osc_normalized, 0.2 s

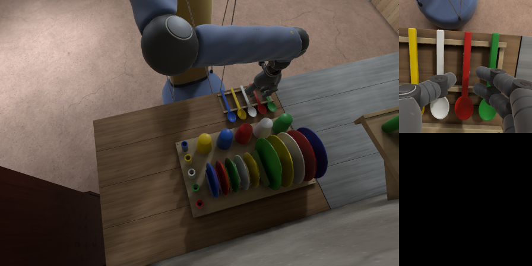R 532 142 54, -11 1 -99, 7 100 1, 29, tips 0 -27 177, 15 26 178, -15 24 178. Base. Camera 983 -315 927, -37 14 -92, 33 94 1

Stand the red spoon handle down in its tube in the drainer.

[-0.018, 0.005, -0.120, 0.000, 0.000, 0.000, 0.74, 0.000, 0.029, 0.000, 0.000, -0.028, 0.000, 0.000, -0.027, 0.000, 0.000, 0.000, 0.000]
